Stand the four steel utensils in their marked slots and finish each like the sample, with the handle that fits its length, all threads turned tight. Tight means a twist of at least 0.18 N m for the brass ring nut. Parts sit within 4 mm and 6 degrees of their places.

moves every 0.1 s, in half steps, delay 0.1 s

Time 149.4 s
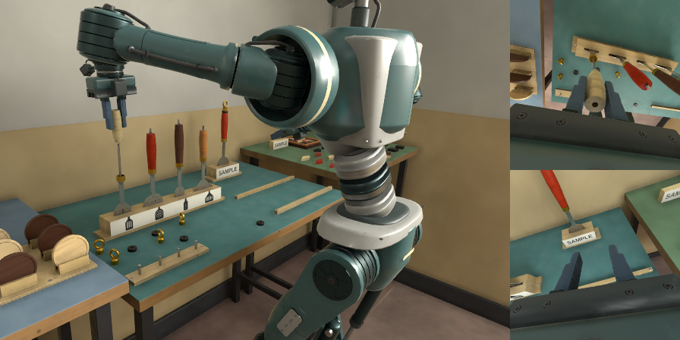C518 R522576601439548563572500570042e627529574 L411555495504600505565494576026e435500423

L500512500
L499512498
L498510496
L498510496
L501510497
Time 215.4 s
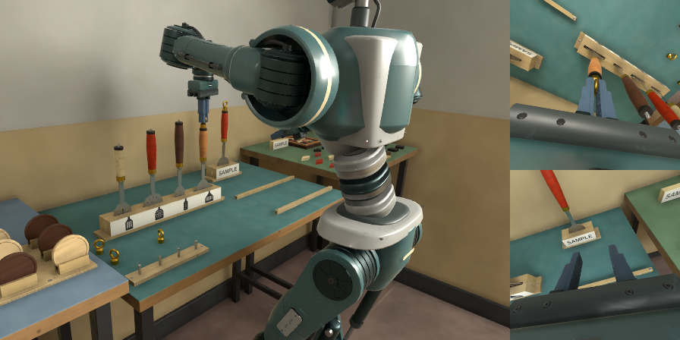C518 R522577601439549563572500570042e627529574 L460559552501600500451500413006e457502477

L500500500500618500500e499502498
L500500500500618500500
L500500500500618500500
L500500500500618500500
L500500500500618500500e500500500
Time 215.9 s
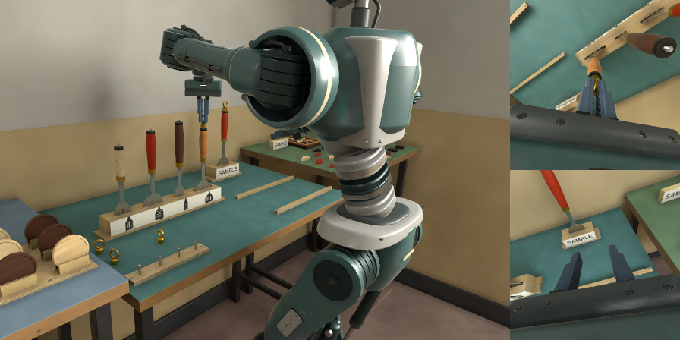C518 R522576601439548563572500570042e627529574 L460559552501600499400501505006e457504478

L500500500500618500500
L500500500500618500500
L500500500500618500500
L500500500500618500500e500500500
L500500500500618500500
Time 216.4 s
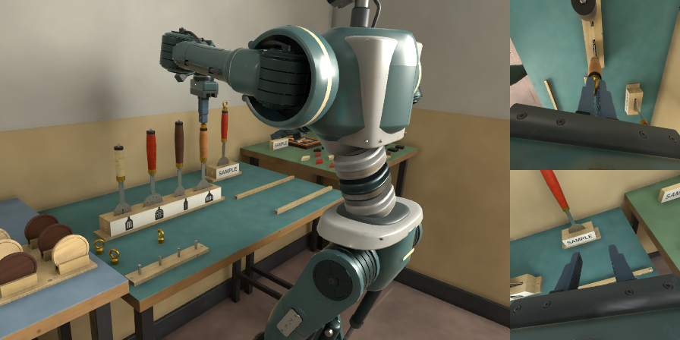C518 R522576601439548563572500570042e627529574 L460559552501600500459501591006e456505478

L501500502500618500500
L501500502500612500500
L500500500500586500500e499500498
L502500499500556500500
L500500500500542500500
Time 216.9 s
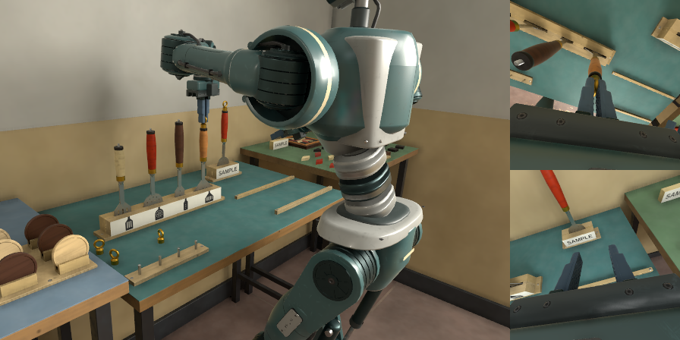C518 R522576601439548563572500570042e627529574 L460559552501600500555500583006e456506478

L500500500500540500500
L500500500500538500500
L500500500500544500500
L500500500500572500500e499498498
L500500500500592500500
